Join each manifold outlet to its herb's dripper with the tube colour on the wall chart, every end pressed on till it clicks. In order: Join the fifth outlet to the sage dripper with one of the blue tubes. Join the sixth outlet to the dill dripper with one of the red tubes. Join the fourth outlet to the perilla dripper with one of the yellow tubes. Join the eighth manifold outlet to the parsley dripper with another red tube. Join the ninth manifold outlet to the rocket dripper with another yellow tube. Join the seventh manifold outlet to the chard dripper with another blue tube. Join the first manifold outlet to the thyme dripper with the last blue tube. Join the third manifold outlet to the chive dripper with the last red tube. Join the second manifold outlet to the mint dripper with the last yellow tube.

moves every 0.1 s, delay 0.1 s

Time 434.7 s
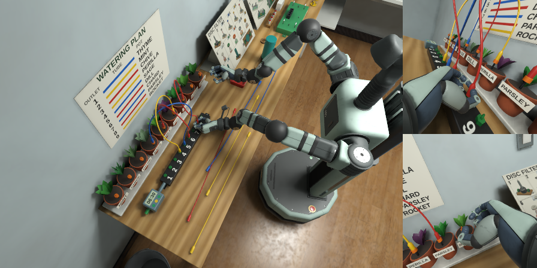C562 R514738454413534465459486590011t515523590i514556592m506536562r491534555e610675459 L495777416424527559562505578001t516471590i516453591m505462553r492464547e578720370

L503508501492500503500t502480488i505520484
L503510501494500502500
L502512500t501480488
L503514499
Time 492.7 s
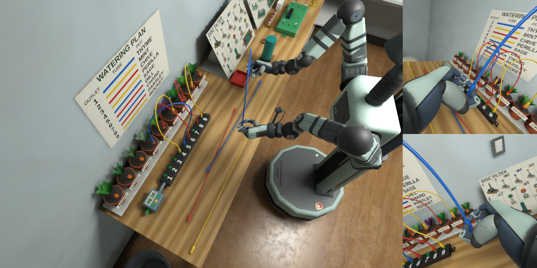C562 R555730453417534455452500588002t515528590i516548592m505538554r491536547e644658464 L543731385439534571576500566002t515472590i516452591m506463553r492465547e614665331

R477508528500510501500 L473523502501495500500m500500499
R474508532500511501500 L469527502501494501500
R472508534500512501500 L467529503501493501500
R472509536499513502500 L467531503501493500500
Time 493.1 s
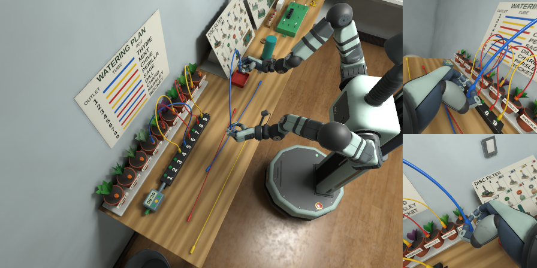C562 R545733465411533467465499594002t516528590i515547592m505538553r491536547e637662465 L531742386433533567570499571002t515472590i515453592m506463553r492464547e604672338

R471509535500512502500t501508497 L467530504501494500500
R471510533500511502500 L468529504501494500500t501492497i502508495
R472510526500510501500 L471527505t500490496i502510494
R472512519500508501500 L474526507500497500500t501489495i503511493
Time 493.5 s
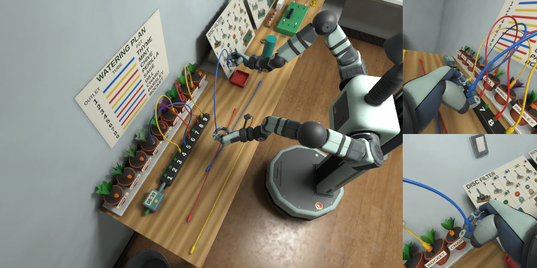C562 R532738480406531482481499598002t516528590i515547592m505538553r491536547e626671466 L516755388428532561564498577001t515472590i516453592m506463553r492464547e594685346

R471513510500505501500 L476524508t501488494i502513492
R471515504 L477523510t501486493i503514491
R472515499t500507497 L479521510t501488494i503513492r500500499
R475514497 L482519510t501486493i503514490
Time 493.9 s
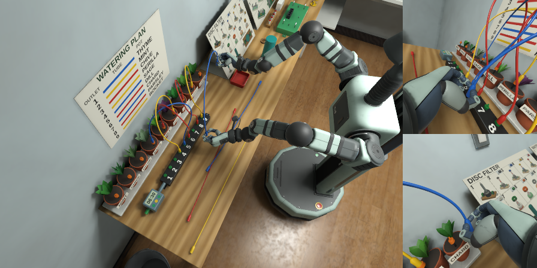C562 R519744484405530488487499599002t516528590i515547592m505538553r491536547e617681465 L506765392427532560562498578001t515471590i515453592m506463553r492464547e589696353

R480511496 L486515508t501487493i503513491
R486507497 L491510505t501492496i502509494m500499500
R494503498 L496504502t500494497i501508495
hold
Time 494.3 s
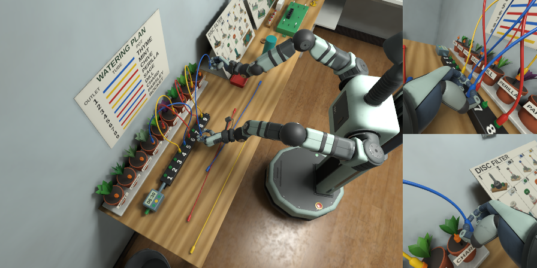C562 R511749483405530488487499599002t515528590i515547592m505538553r491536547e612690463 L500771395427532560563498578001t515472590i516453592m506462552r492464546e587705357

hold
hold
hold
hold
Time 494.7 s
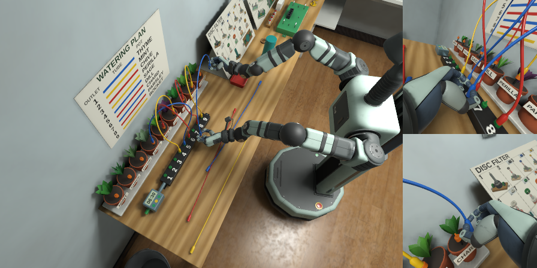C562 R511749483405530488487499599002t515528590i515547592m505538553r491536547e611691463 L500771395427532560563498578002t515472590i515453592m506462552r492464546e587705358

hold
hold
hold
hold
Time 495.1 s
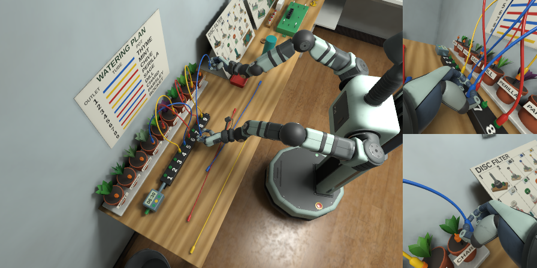C562 R511749483405530488487499599002t515528590i515547592m505538553r491536547e611691463 L500771395427532560563498578002t515472590i515453592m506462552r492464546e587705358

R497499499
R492500497501500501500
R487501495502500501500
R483501494502500501500
R481500494502500501500
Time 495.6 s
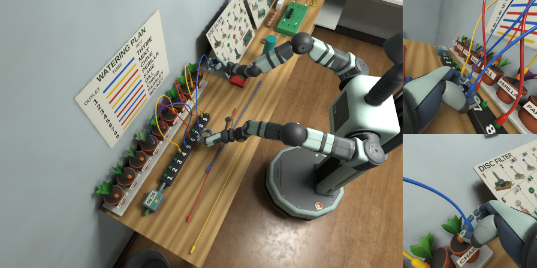C562 R508749482405529488487498599002t515528590i515547592m505538553r491536547e610693461 L500771395427532560563498578002t515472590i515453592m506462552r492464546e587705358

R482500495502500502500
R486500495502500502500
R490500496
R495499498
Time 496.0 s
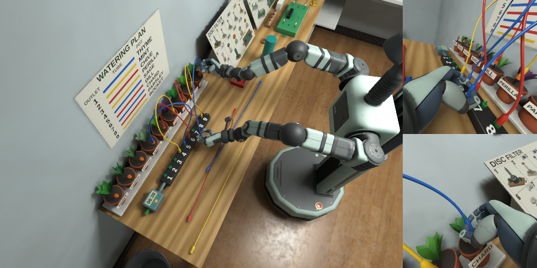C562 R500750480405528489487495599002t515528590i515547592m505538553r491536547e606701458 L500771395427532560563498578002t515472590i515453592m506462552r492464546e587705358

hold
hold
hold
hold
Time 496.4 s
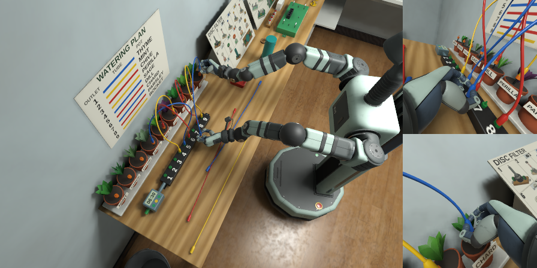C562 R498750480404528489487494599002t515528590i515547592m505538553r491536547e606703457 L500771395427532560563498578002t515472590i515453592m506462552r492464546e587705358

hold
R501499501 L501500500
hold
hold
R502499500
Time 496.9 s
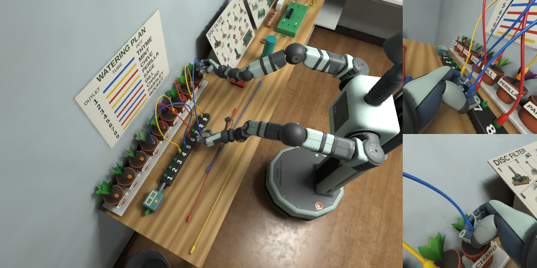C562 R498750480404528489487494599002t515528590i515547592m505538553r491536547e606703457 L500771395427532560563498578002t515472590i515453592m506462552r492464546e587706358

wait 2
R502502499
R502505499
R502506499
R502504500
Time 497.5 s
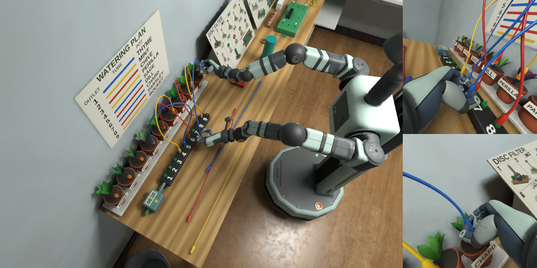C562 R498751480404528489487494599002t515528590i515547592m505538553r491536547e605704457 L500771395427532560563498578002t515472590i515453592m506462552r492464546e587706358

R502504500
R502504500
R502505500499500500500
R502505500t500509496i502491494
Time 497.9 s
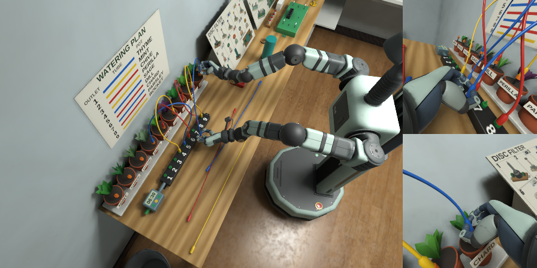C562 R498752480404527489487494599002t516528590i515547592m505538553r491536547e605705457 L500771395427532560563498578002t515472590i515453592m506462552r492464546e587706358

Rt500510495i502489493
Rt500512494i503488492
Rt500513494i502487492
Rt500515493i502486491
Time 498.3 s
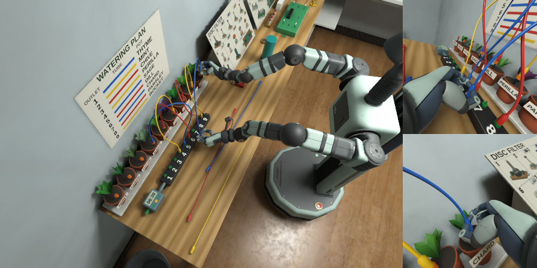C562 R499753480404527489487495599002t516528590i517547591m505538553r491536547e605705457 L500771395427532560563498578002t515472590i515453592m506462552r492464546e587706358

R501503499t500516492i503485490
hold
hold
hold
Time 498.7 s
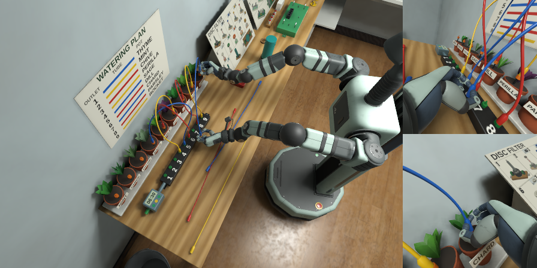C562 R498753480404527489487495599001t516528590i516547592m505538553r491536547e605706457 L500771395427532560563498578002t515472590i515453592m506462552r492464546e587706358

R501504499503500498500t501520488i504481485
R501506499506500497500t501521487i504480484
R501508499507500497500t502522486i505479483
R502511499506500497500
